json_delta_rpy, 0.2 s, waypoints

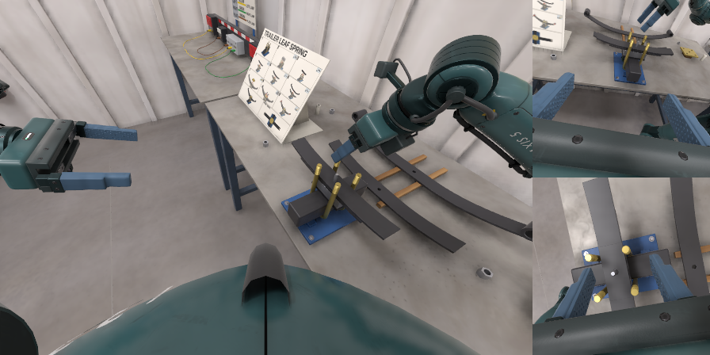R 438 -181 200, 38 22 -90, 46 -89 -2, 68. L 362 231 258, 30 -89 -34, -94 -33 4, 110. Base. Head 0 48. Camera 108 0 483, 67 0 -74, 0 -100 0

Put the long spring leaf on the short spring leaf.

{"right": {"position": {"x": 12.0, "y": -30.3, "z": -3.1}, "rotation": {"roll": 1.5, "pitch": 0.0, "yaw": 0.0}}, "left": {"position": {"x": 0.0, "y": -0.2, "z": 0.1}}, "head": {"pan": 0.0, "tilt": -0.1}}
